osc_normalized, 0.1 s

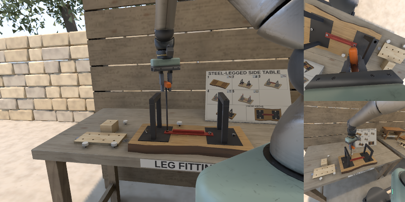R 573 -34 231, 0 0 -100, 26 97 0, 19. Camera -85 379 355, 86 -45 -22, -47 -88 -4

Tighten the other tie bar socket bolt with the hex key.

[0.000, 0.003, 0.018, 0.000, 0.000, 0.000, 0.80]
